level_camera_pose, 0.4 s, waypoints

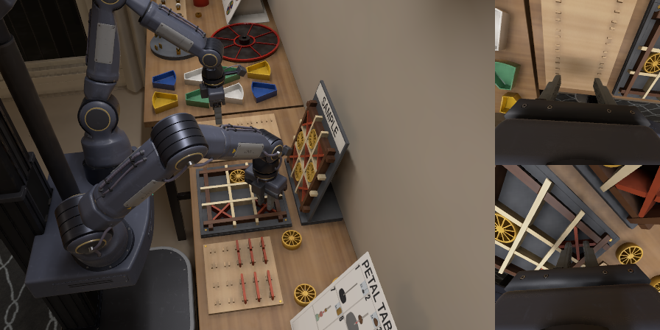R 20 1034 857, 0 100 0, 79 0 -61, 22. L -127 961 1172, 0 100 0, 18 0 -98, 64. Base. Camera 1073, -2 72 70, 100 3 0
R505758464500600500579500439022 L468740543500600500518500402064 B500500500

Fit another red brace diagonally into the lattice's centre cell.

R501752456500600500588500453022
